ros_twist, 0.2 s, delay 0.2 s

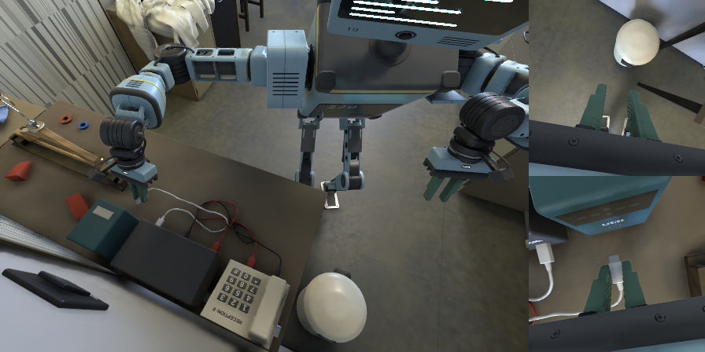R 426 -655 46, 33 -13 -93, -37 -93 0, 15. L 455 119 133, 33 -3 -94, -9 -100 0, 27. Base. Camera 725 -286 669, -51 -2 -86, -2 100 -1

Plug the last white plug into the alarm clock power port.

right_twist: {linear: {x: 0.037, y: -0.033, z: -0.012}, angular: {x: 0.00, y: 0.00, z: 0.00}}
right_gripper: {position: 0.000}
left_twist: {linear: {x: 0.000, y: 0.000, z: 0.000}, angular: {x: 0.00, y: 0.00, z: 0.00}}
left_gripper: {position: 0.027}
cmd_vel: {linear: {x: 0.000, y: 0.000}, angular: {z: 0.00}}
